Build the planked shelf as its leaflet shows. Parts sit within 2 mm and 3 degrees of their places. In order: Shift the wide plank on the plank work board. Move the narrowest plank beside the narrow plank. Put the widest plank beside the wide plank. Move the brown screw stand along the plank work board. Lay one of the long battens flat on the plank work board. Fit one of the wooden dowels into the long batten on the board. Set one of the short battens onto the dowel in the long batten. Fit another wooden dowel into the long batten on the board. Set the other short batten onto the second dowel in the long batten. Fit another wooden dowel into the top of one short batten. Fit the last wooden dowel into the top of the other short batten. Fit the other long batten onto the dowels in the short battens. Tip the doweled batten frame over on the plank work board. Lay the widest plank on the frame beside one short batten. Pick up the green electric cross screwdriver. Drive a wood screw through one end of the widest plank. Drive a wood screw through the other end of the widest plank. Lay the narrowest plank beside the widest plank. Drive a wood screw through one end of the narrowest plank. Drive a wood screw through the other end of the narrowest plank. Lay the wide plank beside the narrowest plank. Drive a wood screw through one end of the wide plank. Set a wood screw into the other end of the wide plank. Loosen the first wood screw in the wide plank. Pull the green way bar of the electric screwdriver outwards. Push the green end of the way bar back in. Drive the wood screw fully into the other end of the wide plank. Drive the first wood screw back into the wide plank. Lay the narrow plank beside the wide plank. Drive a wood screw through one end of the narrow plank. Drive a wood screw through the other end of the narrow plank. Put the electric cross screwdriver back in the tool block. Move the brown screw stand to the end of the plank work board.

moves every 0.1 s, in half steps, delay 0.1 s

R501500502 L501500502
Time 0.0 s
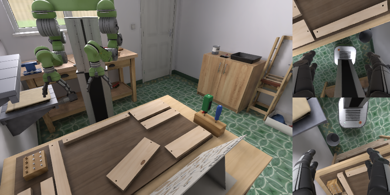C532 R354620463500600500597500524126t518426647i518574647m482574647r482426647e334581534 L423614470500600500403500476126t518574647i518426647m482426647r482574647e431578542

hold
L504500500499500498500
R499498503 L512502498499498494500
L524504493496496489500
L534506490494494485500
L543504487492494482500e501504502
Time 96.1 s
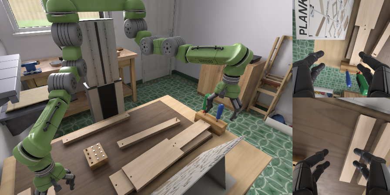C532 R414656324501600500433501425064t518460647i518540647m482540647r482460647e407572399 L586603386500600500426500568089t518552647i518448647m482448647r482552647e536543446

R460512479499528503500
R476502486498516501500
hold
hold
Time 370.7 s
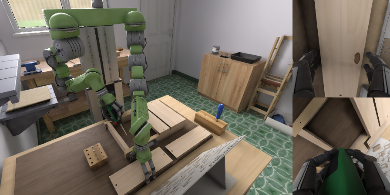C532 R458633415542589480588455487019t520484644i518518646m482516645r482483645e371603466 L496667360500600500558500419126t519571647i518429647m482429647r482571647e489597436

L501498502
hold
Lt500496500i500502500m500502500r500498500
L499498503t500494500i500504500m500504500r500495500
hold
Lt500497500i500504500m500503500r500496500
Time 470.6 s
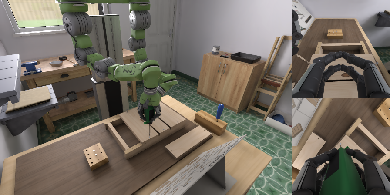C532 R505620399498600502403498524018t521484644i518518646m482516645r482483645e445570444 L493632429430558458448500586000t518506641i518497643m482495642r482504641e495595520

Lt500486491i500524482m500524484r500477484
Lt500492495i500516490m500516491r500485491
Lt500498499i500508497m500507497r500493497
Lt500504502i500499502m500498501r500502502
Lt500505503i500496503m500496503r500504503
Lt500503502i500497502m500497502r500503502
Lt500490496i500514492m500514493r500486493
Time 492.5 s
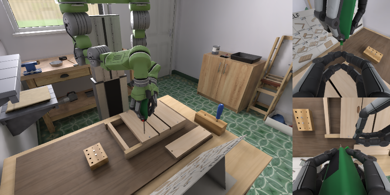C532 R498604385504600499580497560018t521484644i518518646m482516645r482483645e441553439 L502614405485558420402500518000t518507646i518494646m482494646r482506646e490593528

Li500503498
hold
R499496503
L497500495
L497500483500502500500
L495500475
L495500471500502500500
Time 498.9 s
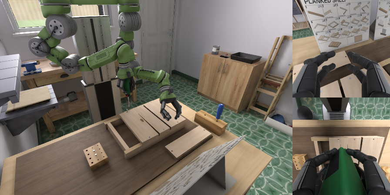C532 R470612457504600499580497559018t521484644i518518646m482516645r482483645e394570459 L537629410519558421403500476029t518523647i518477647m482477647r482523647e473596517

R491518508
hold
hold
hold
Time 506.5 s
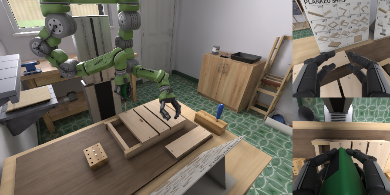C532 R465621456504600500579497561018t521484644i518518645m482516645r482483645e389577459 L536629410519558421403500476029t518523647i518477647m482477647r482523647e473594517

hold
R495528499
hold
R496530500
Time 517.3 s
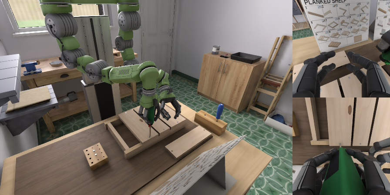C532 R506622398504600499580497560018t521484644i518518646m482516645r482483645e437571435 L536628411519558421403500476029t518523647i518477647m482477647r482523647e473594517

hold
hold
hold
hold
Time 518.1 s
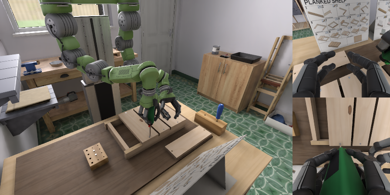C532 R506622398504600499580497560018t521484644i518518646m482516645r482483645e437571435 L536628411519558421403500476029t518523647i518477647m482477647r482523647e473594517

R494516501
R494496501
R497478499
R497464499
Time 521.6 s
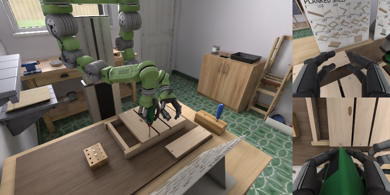C532 R505622399503600500580498560018t521484644i518518646m482516645r482483645e436571436 L537629410519558421403500476029t518523647i518477647m482477647r482523647e473594518

hold
hold
hold
hold
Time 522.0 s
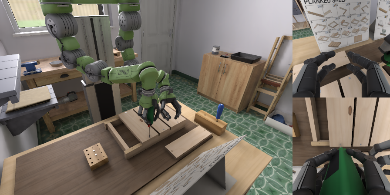C532 R505623399503600499580498559018t521484644i518518646m482516645r482483645e436572436 L536629410519558421403500476029t518523647i518477647m482477647r482523647e473594518

R497508502
R497514502
R497520502
R497524502
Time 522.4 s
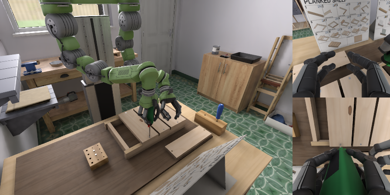C532 R505623399504600499580498559018t521484644i518518646m482516645r482483645e436572436 L536629410519558421403500476029t518523647i518477647m482477647r482523647e473594518

R497530502
R497532502
R496534500
R496536500
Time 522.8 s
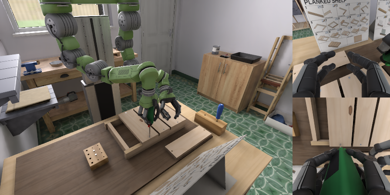C532 R505623399504600499580498560018t521484644i518518646m482516645r482483645e437572436 L536629411519558421403500476029t518523647i518477647m482477647r482523647e473594517

hold
hold
R497534502502502499500
hold
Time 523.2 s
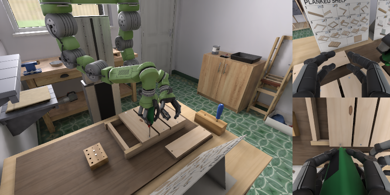C532 R505623399503600499579498561018t521484644i518518646m482516645r482483645e437572436 L536629411519558421403500476029t518523647i518477647m482477647r482523647e473594517

R496534500
hold
R495534503
R497534502
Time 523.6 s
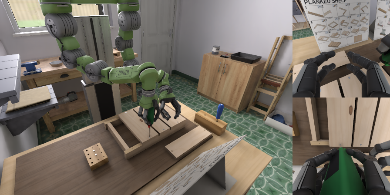C532 R505624399504600499579498561018t521484644i518518646m482516645r482483645e437572436 L536629411519558421403500476029t518523647i518477647m482477647r482523647e473594517

hold
R496536500
hold
hold
R497538502
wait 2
R496516500
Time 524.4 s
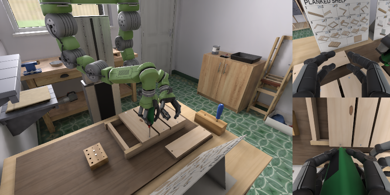C532 R506624399504600499579498562018t521484644i518518646m482516645r482483645e437572436 L536628411519558421403500476029t518523647i518477647m482477647r482523647e473594517

R496496500
R496478500
R497462502
R496462505
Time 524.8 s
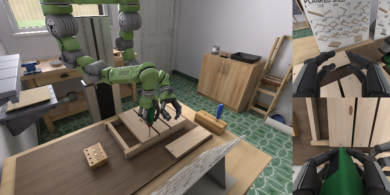C532 R505623399503600500579498561018t521484644i518519646m482516645r482483645e436572436 L537629410519558421403500476029t518523647i518477647m482477647r482523647e473594517

hold
hold
hold
hold
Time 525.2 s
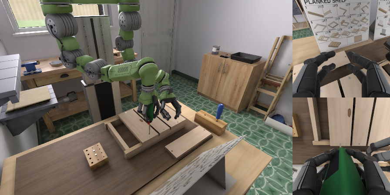C532 R505618399504600500580497560018t521484644i518519646m482516645r482483645e436570436 L536629410519558421403500476029t518523647i518477647m482477647r482523647e473594518

hold
R499498498
hold
hold
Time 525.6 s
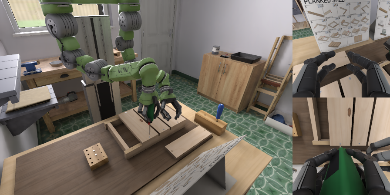C532 R505619399504600500580497560018t521484644i518519646m482516645r482483645e436570436 L537629410519558421403500476029t518523647i518477647m482477647r482523647e473594518

hold
R498498501
hold
B504499500
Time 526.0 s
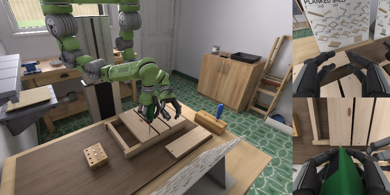C532 R505619399504600500580497560018t521484644i518519646m482516645r482483645e436570436 L536629410519558421403500476029t518523647i518477647m482477647r482523647e473594518

B514499500
B526500500
B534500500
B534500500
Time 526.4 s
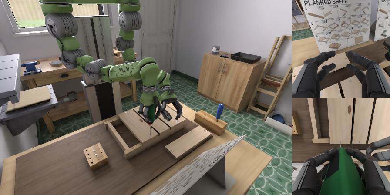C532 R507618396504600499580497560018t521484644i518519646m482516645r482483645e439570431 L538628407520557421403500476029t518523647i518477647m482477647r482523647e476594513

B526500500
B512500500
hold
hold
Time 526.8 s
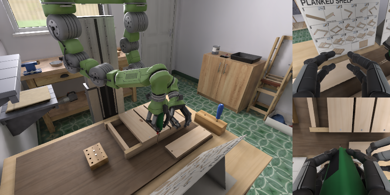C532 R516620383503600501580497560018t521484644i518519646m482516645r482483645e445570423 L547630395519559421403500476029t518523647i518477647m482477647r482523647e482594505

hold
hold
hold
hold
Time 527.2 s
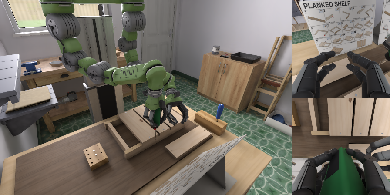C532 R513618388504600499580497560018t521484644i518519646m482516645r482483645e445570423 L544628399520557420403500476029t518523647i518477647m482477647r482523647e481594505

hold
hold
hold
R492492507
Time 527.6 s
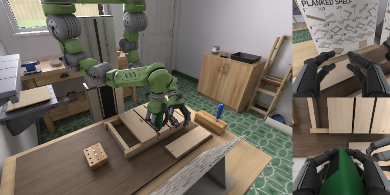C532 R515619385503600500580497560018t521484644i518519646m482516645r482483645e445570423 L546629396519558421403500476029t518523647i518477647m482477647r482523647e482594505

R497502502 L497502502
R501518497e504516495 L501520497e504518495
R501536497e503534498 L502538496e502536496
R499548498e500546500 L499550498e502548499
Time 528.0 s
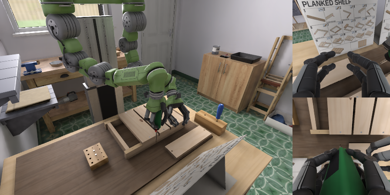C532 R514620386504600500580497560018t521484644i518519646m482516645r482483645e445571423 L545630398519558421403500476029t518523647i518477647m482477647r482523647e482595505

R498546501e500546500 L498548501e500546500
R495540503e500544500 L495542503e500544500
R496526505e502536499 L496528505e502540499
L497510502
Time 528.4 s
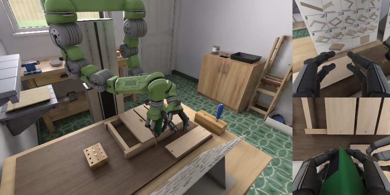C532 R514630386504600500580497560018t521484644i518519646m482516645r482483645e445580423 L545641397519558421403500476029t518523647i518477647m482477647r482523647e482604505

hold
hold
hold
hold
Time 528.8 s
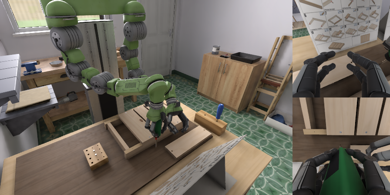C532 R514632386504600500580497560018t521484644i518519646m482516645r482483645e445583423 L545642397519558421403500476029t518523647i518477647m482477647r482523647e482607505

L506506503509506495500t500503500i500497500m500497500r500503500
L517512502517514490500t500509500i500491500m500491500r500509500
L525514500530524488500t500514500i500486500m500486500r500514500
L526516497540534486500t500517500i500483500m500483500r500517500
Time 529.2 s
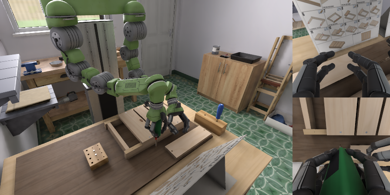C532 R514632386504600500580497560018t521484644i518519646m482516645r482483645e445583423 L547643397518562423402504481036t518526647i518474647m482474647r482526647e484607503

L527514499545540486500t500517500i500482500m500482500r500518500
L525516504547542485500t500517500i500482500m500482500r500518500
L522516510548544487500t500517500i500482500m500482500r500518500
L519516517546546488500t500514499i500485499m500485499r500515499
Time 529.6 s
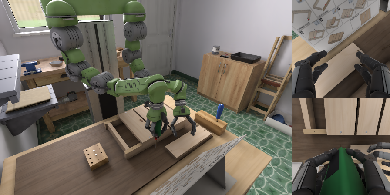C532 R514632386504600500580497560018t521484644i518519646m482516645r482483645e445583423 L552648398507580441402516510079t518548647i518453647m482453647r482547647e495604491

L516516523543548487500
L515518526542550485500
L517522522540550486500m500498500
L519522517539550487500
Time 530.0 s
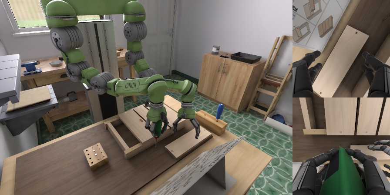C532 R514632386504600500580497560018t521484644i518519646m482516645r482483645e445583423 L556652402500594467413516547107t518562646i518439646m482439646r482562646e504599480

L520522507536546491500
L522522499531540494500
L521518497523530496500
L516516500517522497500
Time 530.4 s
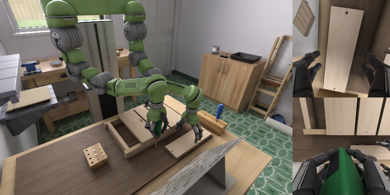C532 R514632386504600500580497560018t521484644i518519646m482516645r482483645e445583423 L561657405500600492434506575108t518562646i518438646m482438647r482562646e511594469

L508508502511512499500
hold
hold
hold
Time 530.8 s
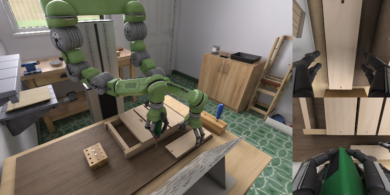C532 R514632386504600500580497560018t521484644i518519646m482516645r482483645e445583423 L564660405500600501443499582108t518562646i518438646m482438647r482562646e515592465

L498516501497498499500
L499534498
L500540500
L499532498
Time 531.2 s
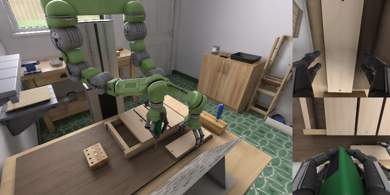C532 R514632386504600500580497560018t521484644i518519646m482516645r482483645e445583423 L564663405500600500442500581108t518562646i518438646m482438647r482562646e515593465

L497520502
hold
L497498502
hold
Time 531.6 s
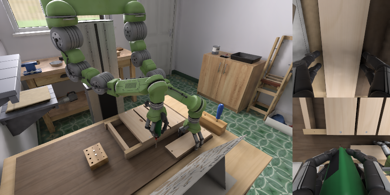C532 R514632386504600500580497560018t521484644i518519646m482516645r482483645e445583423 L564668405500600500442500581108t518562646i518438646m482438647r482562646e515593464

Lt500496500i500504500m500503500r500496500
Lt500494500i500506500m500505500r500494500
Li500506500m500505500r500494500
Li500506500m500505500r500494500
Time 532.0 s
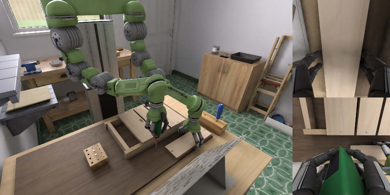C532 R514632386504600500580497560018t521484644i518519646m482516645r482483645e445583423 L564668405500600499442501581101t518558646i518441646m482440646r482559646e515594464

Li500506500m500505500r500494500
Lt500499500i500506500m500505500r500494500
Lt500497500i500506500m500506500r500499500
Lt500496500i500501500m500506500
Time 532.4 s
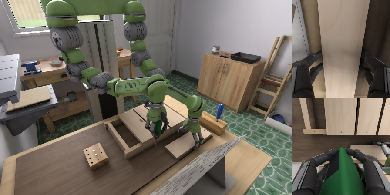C532 R514632386504600500580497560018t521484644i518519646m482516645r482483645e445583423 L564668405500600499442501581092t518556646i518447646m482446646r482553646e515594464

Lt500496500m500501500
Lt500492501i500515501m500513501r500485501
Lt500472498i500543493m500541494r500457494
Lt500455491i500564478m500563479r500436479
Lt500450487i500568471m500568472r500430472
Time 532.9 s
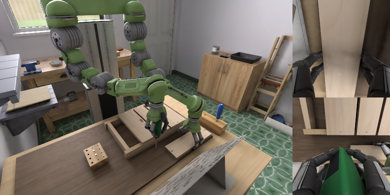C532 R514632386504600500580497560018t521484644i518519646m482516645r482483645e445583423 L564668405500600499442501581086t518552647i518451646m482450647r482552646e515594464

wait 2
Li500568471
hold
R495496499 L498494501
R481496488500502500500 L498474501
R464496472500506500500 L494450501500502500500
R442498455500512500500 L478422498500512500500
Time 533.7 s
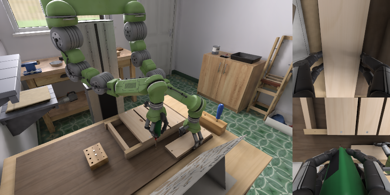C532 R513632385504600500580497560018t521484644i518519646m482516645r482483645e444583423 L564667405500600500442500581084t518551646i518451646m482451647r482551646e515593465

R424498444500518500500 L459408496501524497500
R412498435499524498500 L431408491501534497500
R408498431499528498500 L406424489501540497500
R408500431498532501500 L390442489501542497500e450508513
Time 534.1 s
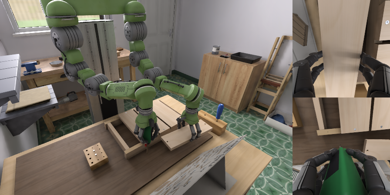C532 R500632374504600499587497550018t521484644i518519646m482516645r482483645e436585421 L557650404502600499454502589084t518551646i518451646m482450647r482551646e510592467

R409500430498532501500 L384454490501544497500
R413498428498534501500 L380468492502546496500
R416496426500534500500 L379478493502550496500
R417494423500532500500 L377492499503552498500
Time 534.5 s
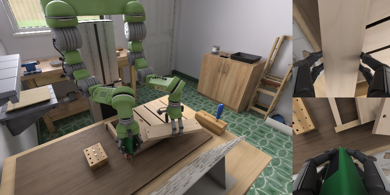C532 R481633359504600498596497529018t521484644i518519646m482516645r482483645e428586417 L534641402504600498483502599084t518551646i518451646m482451647r482551646e499593471

R417494423500530500500 L376502501502552499500
R420494424498528501500e483498459 L377514506503552501500e476504514
R422494424499526503500 L377520510504552502500
R429494432499520503500 L379522514504552502500
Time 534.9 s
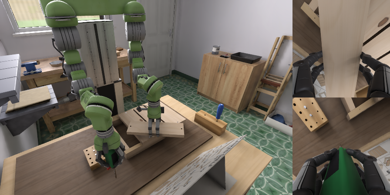C532 R464632343504600498600496507018t521484644i518519646m482516645r482483645e424585410 L510641401506600498519501598084t518551646i518451646m482451647r482551646e489595476

R438494443498514501500 L379520518502550503500
R451496459498510501500 L380516520503548505500
R465494471 L379512523503546505500
R481494488498502501500 L384506522501546506500
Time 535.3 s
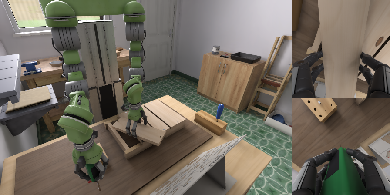C532 R451632330503600498600497496018t521484644i518519646m482516645r482483645e420583402 L485645404504600499552499586084t518551646i518451646m482451647r482551646e483597481

R494494497 L391504523502544508500
L412510520501540506500
R502496503 L437520515500534504500
L466530508502522503500
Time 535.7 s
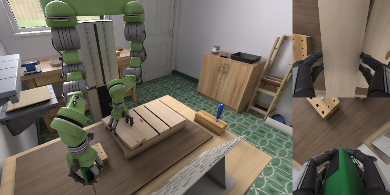C532 R449632328503600498600497495018t521484644i518519646m482516645r482483645e420582401 L464647408500600499575500566084t518551646i518451646m482451647r482551646e479598483

L487534505501508502500
L499522503
hold
hold
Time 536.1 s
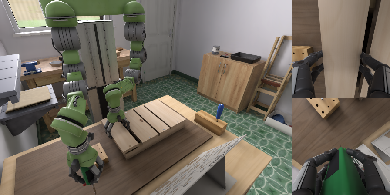C532 R449632328502600497600497495018t521484644i518519646m482516645r482483645e420582401 L459654409499600500581500559084t518551646i518451646m482451647r482551646e478600483

L500498504
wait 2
R500496504
R502494508 L503498505
hold
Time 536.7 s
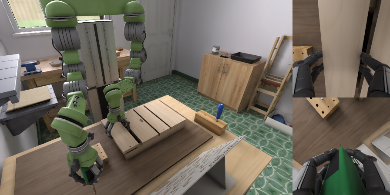C532 R449632328502600497600497495018t521484644i518519646m482516645r482483645e420582401 L459654409499600500581501559084t518551646i518451646m482451647r482551646e479600483

hold
L501498502
L501498502
R501496502
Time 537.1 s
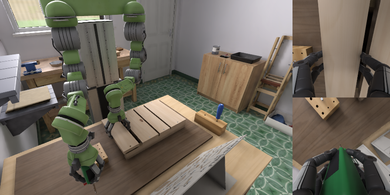C532 R449632329502600497600497495018t521484644i518519646m482516645r482483645e420583402 L460654409499600500581501559084t518551646i518451646m482451647r482551646e479600484

L500502504500502500500
L499508505
L499512505
L499510503
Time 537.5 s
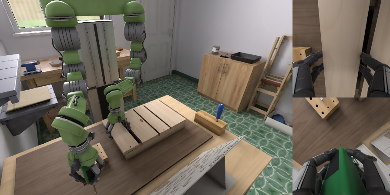C532 R449632329502600497600497495018t521484644i518519646m482516645r482483645e420582401 L460655409499600500581501558084t518551646i518451646m482451647r482551646e479600484

Le500516500
Le500516500
hold
hold
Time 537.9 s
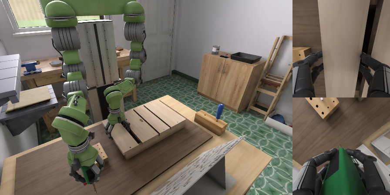C532 R449632329502600497600497495018t521484644i518519646m482516645r482483645e420582402 L460656409499600500581501558084t518551646i518451646m482450647r482551646e479602484

L501498502
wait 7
Lt500455491i500563476m500563477r500436478
Lt500479499i500532496m500532496r500468497
Lt500501500i500500501m500500501r500500501
Li500499500m500499500r500501500
Lt500501500i500499500m500499500r500501500
Lt500501500i500499500m500499500r500501500
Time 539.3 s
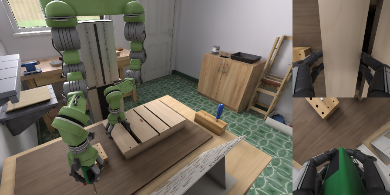C532 R449632329502600497600497495018t521484644i518519646m482516645r482483645e420582402 L460656409499600500581501558089t518554646i518449647m482448647r482553647e479602484

Lt500503500i500497500m500497500r500503500
Lt500505500i500494500m500494500r500505500
Lt500503500i500496500m500496500r500504500
Lt500501500r500501500
